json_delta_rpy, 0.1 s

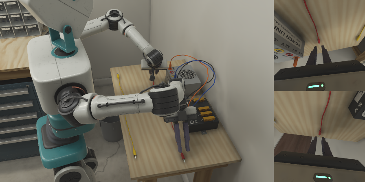R 433 -350 52, -12 -62 -78, 98 -19 1, 21. L 525 175 56, 24 58 -78, -93 37 -1, 21. Base. Camera 20 -934 954, 26 71 -65, 94 -35 -1

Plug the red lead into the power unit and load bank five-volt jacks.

{"right": {"position": {"x": 0.2, "y": 0.1, "z": -0.8}}, "left": {"position": {"x": 0.5, "y": 0.0, "z": -0.2}, "rotation": {"roll": 0.2, "pitch": -0.2, "yaw": 0.1}}}
